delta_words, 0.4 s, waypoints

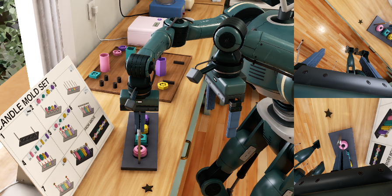R -20 666 938, 0 100 2, -100 0 4, 3. L 175 502 747, 0 100 0, -25 0 97, 110. Base. Camera 786, 0 51 86, 100 0 0

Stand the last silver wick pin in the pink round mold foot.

R left 1 down 11 away 1 close 3
